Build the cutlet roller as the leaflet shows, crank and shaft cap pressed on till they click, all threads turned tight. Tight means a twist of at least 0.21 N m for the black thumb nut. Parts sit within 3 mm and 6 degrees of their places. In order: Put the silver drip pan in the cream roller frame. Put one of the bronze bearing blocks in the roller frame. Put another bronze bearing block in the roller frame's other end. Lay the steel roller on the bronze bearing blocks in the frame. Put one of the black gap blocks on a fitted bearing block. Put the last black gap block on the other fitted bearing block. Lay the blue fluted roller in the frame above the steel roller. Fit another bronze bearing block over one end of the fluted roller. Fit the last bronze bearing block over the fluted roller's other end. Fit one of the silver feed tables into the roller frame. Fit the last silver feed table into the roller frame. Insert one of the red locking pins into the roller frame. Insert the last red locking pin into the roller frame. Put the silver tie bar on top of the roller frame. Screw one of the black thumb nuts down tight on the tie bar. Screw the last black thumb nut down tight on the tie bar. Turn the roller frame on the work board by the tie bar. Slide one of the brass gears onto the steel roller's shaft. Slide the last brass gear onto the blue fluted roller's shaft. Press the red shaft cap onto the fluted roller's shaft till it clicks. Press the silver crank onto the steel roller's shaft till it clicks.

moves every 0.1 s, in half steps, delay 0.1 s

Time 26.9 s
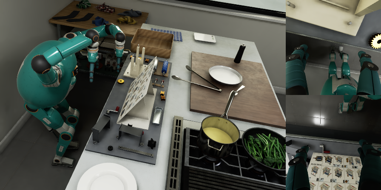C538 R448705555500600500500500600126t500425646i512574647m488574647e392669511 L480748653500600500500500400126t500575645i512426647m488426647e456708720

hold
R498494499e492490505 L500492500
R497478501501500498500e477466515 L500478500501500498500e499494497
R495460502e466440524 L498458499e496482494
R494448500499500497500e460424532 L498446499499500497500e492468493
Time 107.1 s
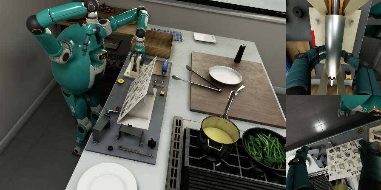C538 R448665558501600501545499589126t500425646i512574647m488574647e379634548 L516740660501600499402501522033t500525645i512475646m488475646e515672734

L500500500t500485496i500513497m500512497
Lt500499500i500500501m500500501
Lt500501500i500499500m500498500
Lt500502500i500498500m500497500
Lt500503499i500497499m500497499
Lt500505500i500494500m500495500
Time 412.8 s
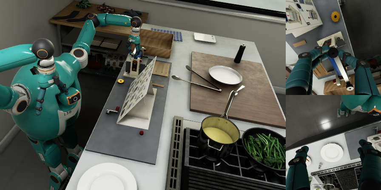C538 R427665440501600501543499590126t500425646i512574647m488574647e358635429 L504712638500600500419500559022t500521646i512482647m488481647e433666654

L500500500500522500500t500484493i500512495m500511496
L500500500500554500500t500478490i500517493m500516494
L502500501500586500500t500478490i500517493
L503498499500602500500t500480491i500515494m500514495e503510503
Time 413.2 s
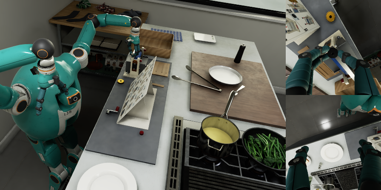C538 R427665440501600501543499590126t500425646i512574647m488574647e358635429 L504713638500600500440500580018t500519645i512483646m488483646e433667654

L501498498499604502500t500484494i500512496m500510497
L501498498499606502500t500482493i500514495m500512496
L501498498499606502500t500480491i500516494m500514495e503508503
L501498498500606500500t500478490i500517493m500515494
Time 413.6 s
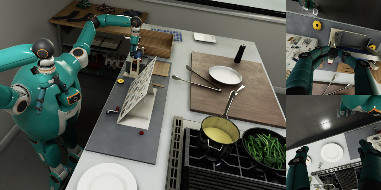C538 R427665440501600501543499590126t500425646i512574647m488574647e358635429 L504713639500600500514500599018t500519645i512483646m488483646e433669655

L499498497500606500500
L499498497499606502500i500516493e503508503
L499498497499604502500
L499498497500604500500
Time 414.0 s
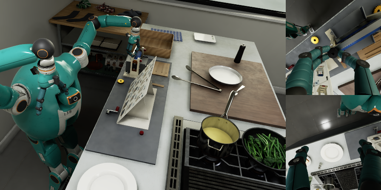C538 R427665440501600501543499590126t500425646i512574647m488574647e357634429 L504713638500600500580500560018t500519645i512484646m488484646e434671656

L498498499502606501500t500479491i500515494m500514495e504508501
L498498499501606503500
L498498499499604502500
L496498499499604502500e501508503
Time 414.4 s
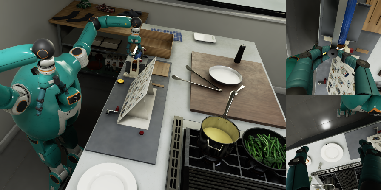C538 R427665440501600501543499590126t500425646i512574647m488574647e358634429 L505713638500600500599500487018t500519645i512484646m488483646e435672656

L496498500500606500500
L497498501500606500500
L497498501501604503500
L497498501501604503500t500480491m500511495e506510502
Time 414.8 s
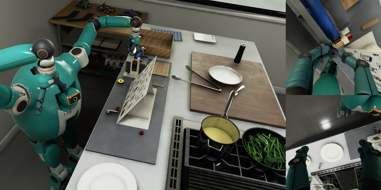C538 R427665440501600501543499590126t500425646i512574647m488574647e357634429 L504713638501600500561499421018t500519645i512484646m488485646e434673656

L499498502499598502500
L499496502500564500500t500482492i500515494m500509496
Li500514494
Lm500508497
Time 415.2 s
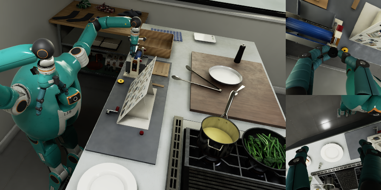C538 R427665440501600501543499590126t500425646i512574647m488574647e357634429 L504713638500600500509500400017t500518645i512483646m488486645e435674656

hold
L501498503500504500500
L501498503500524500500
L501496503500546500500
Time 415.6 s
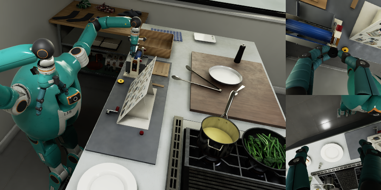C538 R427665440501600501543499590126t500425646i512574647m488574647e357634429 L504713638500600500505500400017t500518645i512483646m488486645e435674657

L501496503500558500500
L501496503500556500500
L501496503500536500500
hold
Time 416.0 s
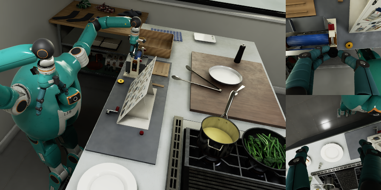C538 R427665440501600501543499590126t500425646i512574647m488574647e357634429 L504713638500600500468500405016t500518645i512483646m488486645e435674657

hold
Lt500487495i500511496m500506497
Lt500495499i500504499m500502499
Lt500501500i500499500m500499500
Lt500502500i500498500m500498500
L502498501t500503499i500497500m500496500
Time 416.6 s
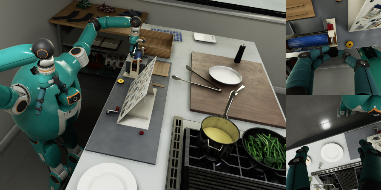C538 R427665440501600501543499590126t500425646i512574647m488574647e357634429 L504713638500600500465500406020t500520646i512482646m488485646e435674657

Lt500503499i500496500m500496500
Lm500496500
Lt500501500m500496500
Lt500501501i500498500m500496501
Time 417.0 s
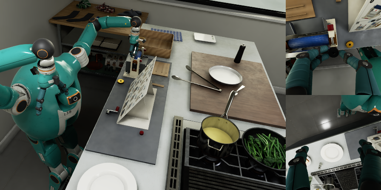C538 R427665440501600501543499590126t500425646i512574647m488574647e357634429 L504712638500600500465500406027t500524645i512478646m488481646e435674656

L500496500e504506501
L500490500m500497501
L500480500t500501500i500499500
L500470500e504486495
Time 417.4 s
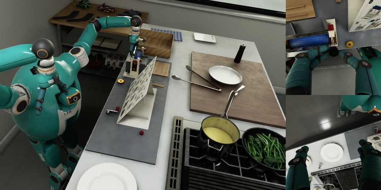C538 R427665440501600501543499590126t500425646i512574647m488574647e357634429 L504711638500600500465500406030t500524646i512477646m488477647e436675657

L500470500e502484494
L500478500e504488495
L501488498e501492496
L500496500e499492497
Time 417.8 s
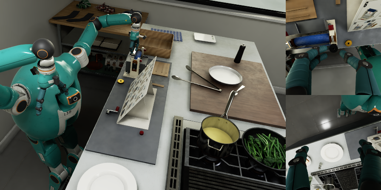C538 R427665440501600501543499590126t500425646i512574647m488574647e358634429 L504705638500600500465500406032t500525645i512476646m488477647e436672656

hold
hold
L500500500
hold
L500498500500502500500t500504500i500496500m500495500
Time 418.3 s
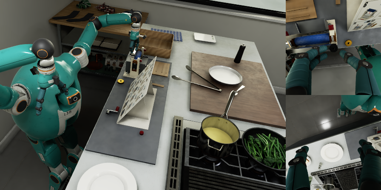C538 R427665440501600501543499590126t500425646i512574647m488574647e358635429 L504705638500600500465500406032t500525645i512476646m488477647e436671655

L503494510500504500500t500513500i500487500m500487500
L506492524500508500500t500520500i500480500m500480500e500488496
L511494545500516500500t500525500i500475500m500475500e498484495
L515496563500526500500t500524500i500473500m500473500e502486494
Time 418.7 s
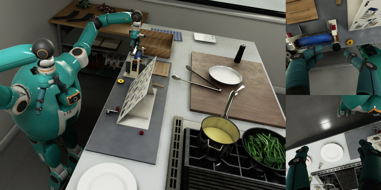C538 R427665440501600501543499590126t500425646i512574647m488574647e358635429 L505704642500600500461500408061t500540646i512462647m488462647e436670655

L517504570500530500500t500518500
L517514570502528501500m500490499
L513516552502520501500
L508516531500512500500
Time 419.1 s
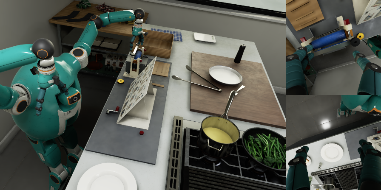C538 R427665440501600501543499590126t500425646i512574647m488574647e358635429 L509705656500600500443500418105t500561646i512440647m488440647e438669654

L503510514
L500504504
L499500502
hold
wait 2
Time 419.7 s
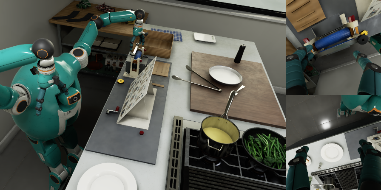C538 R427665440501600501543499590126t500425646i512574647m488574647e358635429 L509707659500600500440500420106t500562646i512439647m488439647e438669654

L500504500
L500512500
L500520500500502500500
L501526498501502498500
L499532497
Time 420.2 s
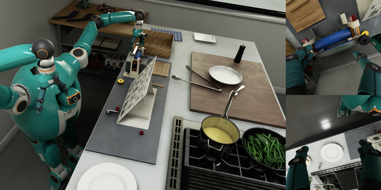C538 R427665440501600501543499590126t500425646i512574647m488574647e358635429 L509709659500600500440500420106t500562646i512439647m488439647e438669654

L499534497
L500530500500494500500
L500522500500486500500
L500512500500480500500
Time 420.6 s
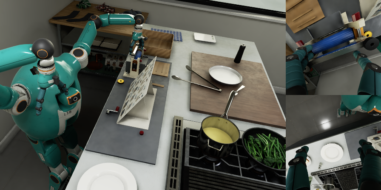C538 R427665440501600501543499590126t500425646i512574647m488574647e358635429 L509716659501600500441501419106t500562646i512439647m488439647e436669654

L500506500501474498500
L500502500501472498500
L501500498498470499500
L499500497500462500500
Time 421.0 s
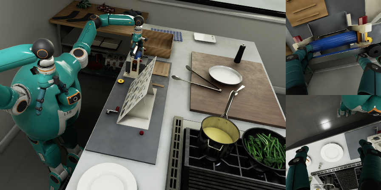C538 R427665440501600501543499590126t500425646i512574647m488574647e358635429 L509718659501600501454501411107t500563646i512439647m488438646e435668654

L499500497500452500500
L496500499500442500500m500505501e495502502
L494500498500436500500
L492500499500432500500m500507502
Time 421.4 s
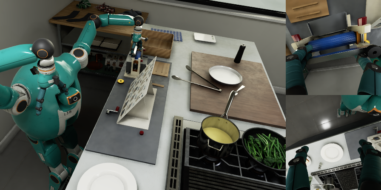C538 R427665440501600501543499590126t500425646i512574647m488574647e357635429 L509718658501600500463500407108t500562646i512439647m488435645e435668655

L492500499500436500500m500507502
L492500499500438500500t500499499
L492500497500440500500t500499500m500506502
L491500497500440500500t500495501i500503501
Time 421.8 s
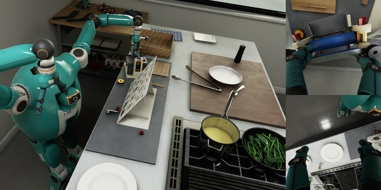C538 R427665440501600501543499590126t500425646i512574647m488574647e357634429 L508718657501600500489500401109t500563645i512439647m488436646e433668655

L491500497500440500500t500491502i500506501m500509502
L492500499498444499500t500489502i500508501m500511502
L494500500498448499500t500489502i500507501m500512502
L496500500500456500500
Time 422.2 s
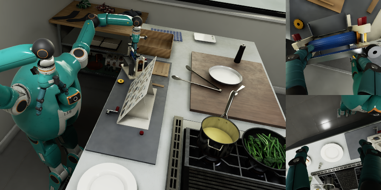C538 R427665440501600501543499590126t500425646i512574647m488574647e357634429 L507718656501600500512500401105t500561646i512444648m488435646e432667654

L496500500500462500500t500492501i500501500m500511502
Lt500494500i500498499m500510501
Lt500495500i500496499m500509501
Lt500497500i500495499m500508501
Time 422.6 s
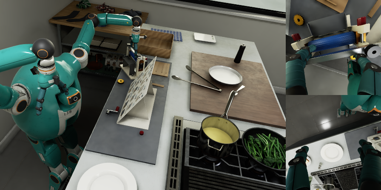C538 R427665440501600501543499590126t500425646i512574647m488574647e357634429 L506718656502600500519500402103t500561646i512447648m488434646e431667654

Lt500498501m500507502
Lt500499501i500496500
L497500503500474500500m500506502
L497500501499480502500t500499500
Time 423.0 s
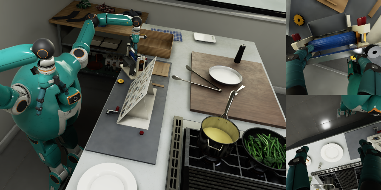C538 R427665440501600501543499590126t500425646i512574647m488574647e357634429 L506718656502600500519500402106t500562646i512442647m488435646e431667654

L497500501499488502500t500498500
L497500501500500500500t500495500i500502500m500507501e499506502
L497500501500510500500t500493501i500504500m500508501
L498500499500518500500t500493501i500504500m500508501
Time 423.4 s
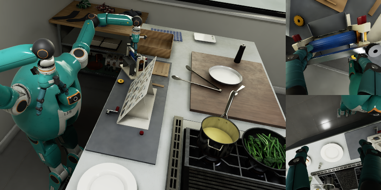C538 R427665440501600501543499590126t500425646i512574647m488574647e357634429 L506718656501600500515500401106t500562646i512441647m488437646e432667655

L499496497500518500500t500497501i500502500m500504501
L501492498500514500500t500506499i500496499m500497500
L501480498500508500500
L502466501t500505499
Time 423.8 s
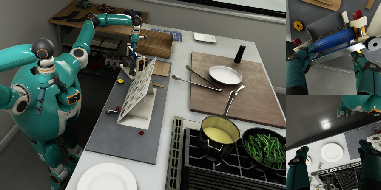C538 R427665440501600501543499590126t500425646i512574647m488574647e357635429 L506717656501600500502500400097t500557647i512443647m488443647e431667655

L502456501i500498500
L501456498
L501466498
L500478500
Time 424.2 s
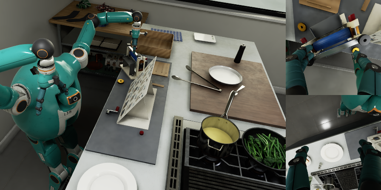C538 R427665440501600501543499590126t500425646i512574647m488574647e357635429 L506709656501600500501500400106t500562646i512439647m488440647e433667654

L499488502
hold
hold
hold
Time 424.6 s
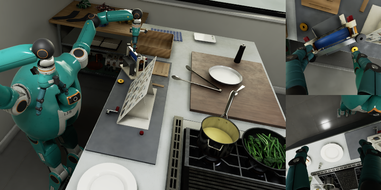C538 R427665440501600501543499590126t500425646i512574647m488574647e358635429 L506706656501600500501500400106t500562646i512439647m488440647e434667654

L505502508500496500500t500490500i500508500m500507500
L511506521500490500500t500487500i500512500m500511500
L520510539500480500500i500512500m500511500
L529512555500472500500t500494500i500512500m500511500
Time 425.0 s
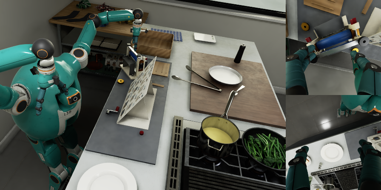C538 R427665440501600501543499590126t500425646i512574647m488574647e357635429 L507706659501600500506500400088t500552646i512448647m488447647e435667654

L536516571500466500500t500497500i500512500m500511500
L539518578500462500500t500496500i500512500m500511500
L536516575502462501500t500494500i500512500m500512500
L530514564502468501500t500492500i500512500m500512500
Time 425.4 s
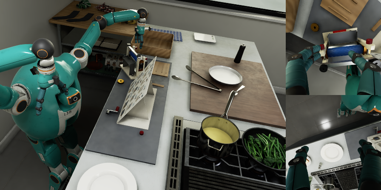C538 R427665440501600501543499590126t500425646i512574647m488574647e357635429 L515710674501600500532499405070t500547646i512462647m488460647e445668652

L522510544502478501500t500491500i500512500m500512500
L515506529503486499500t500489500i500512500m500512500
L508502514503492499500t500488500i500512500m500513500
Lt500488500i500511500m500513500
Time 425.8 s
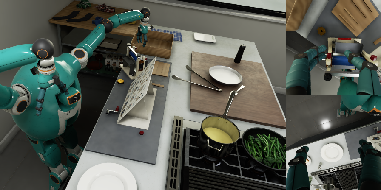C538 R427665440501600501543499590126t500425646i512574647m488574647e357635429 L519712683500600500546500411044t500536646i512476647m488474647e455671649

L500500500t500488500i500505500m500506500
Lt500487500i500504500m500505500
Lt500497499i500503499m500504499
Lt500489496i500511497m500511496
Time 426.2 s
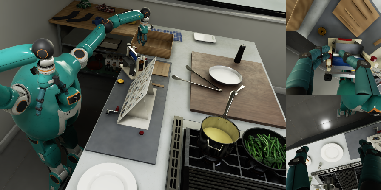C538 R427665440501600501543499590126t500425646i512574647m488574647e357635429 L519712683500600501547500411021t500521646i512483647m488483647e456672649

Lt500497499i500502499m500502499
Lt500488497i500506498m500507498
Lt500501502i500496502m500495502
L500506500t500498500i500501500m500501500
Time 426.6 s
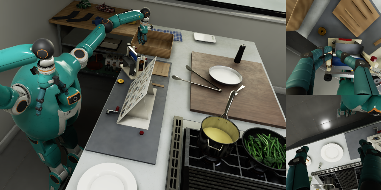C538 R427665440501600501543499590126t500425646i512574647m488574647e358635429 L519712683501600501546500411006t500513643i512489645m488490645e456672649

L500514500t500504502i500496501m500495501
L498524499t500502501i500497501m500497501
L498532499498500499500
L498534499
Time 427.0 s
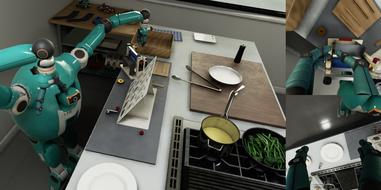C538 R427665440501600501543499590126t500425646i512574647m488574647e358635429 L519715683500600501546500411013t500516645i512486646m488486646e454671649

L496530499
L494520498500502500500
L491510497
L489504494
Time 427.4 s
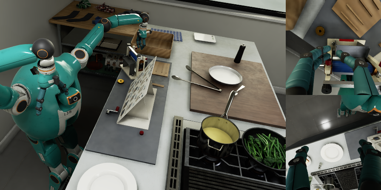C538 R427665440501600501543499590126t500425646i512574647m488574647e358635429 L518721683501600500546500411013t500516645i512485647m488486647e452671650

L489502494
L491500495
L495500496
L502498501
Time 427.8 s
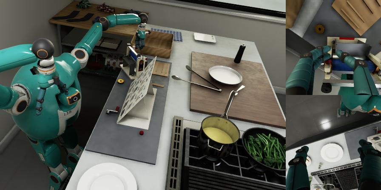C538 R427665440501600501543499590126t500425646i512574647m488574647e357635429 L516721682501600500546500411013t500516645i512485647m488486647e449670651

L507496505
L511486506
L511472506
L508456503
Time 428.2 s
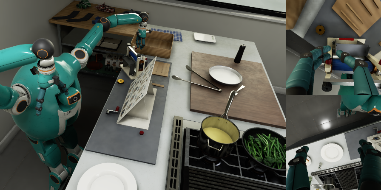C538 R427665440501600501543499590126t500425646i512574647m488574647e358635429 L518719682501600500546500411014t500516645i512485647m488485647e451670651

L502450501
L500458500
L500472500
L500488500
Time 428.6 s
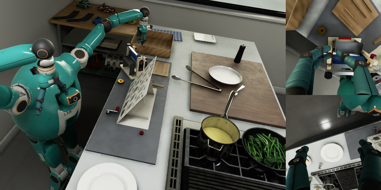C538 R427665440501600501543499590126t500425646i512574647m488574647e357635429 L518710683501600500546499411014t500516645i512485647m488485647e454671649

L500496500
hold
hold
hold
L498496489t500508500i500491500m500491500
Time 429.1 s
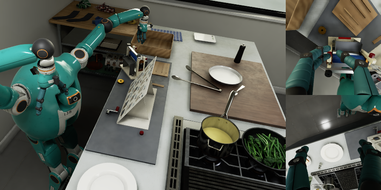C538 R427665440501600501543499590126t500425646i512574647m488574647e358635429 L518709683501600500546500411014t500516645i512485647m488485647e455671649

L495490473t500517500i500483500m500483500
L491482450t500520500i500480500m500480500
L486478427t500514500e461494513
L483476408
